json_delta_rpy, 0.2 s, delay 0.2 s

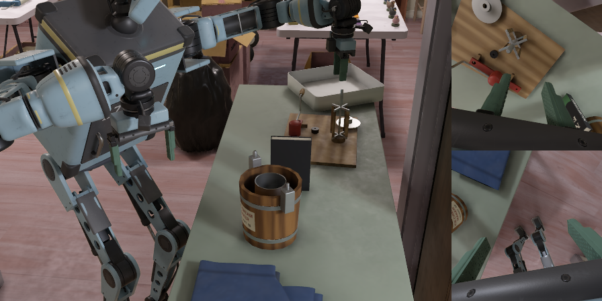R 440 -220 307, 0 0 -100, -31 -95 0, 110. L 438 555 267, 0 0 -100, 77 -64 0, 45. Base. Camera 1277 -840 902, -60 63 -49, 73 68 -3

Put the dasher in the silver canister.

{"left": {"position": {"x": -2.3, "y": 8.7, "z": -17.9}}}
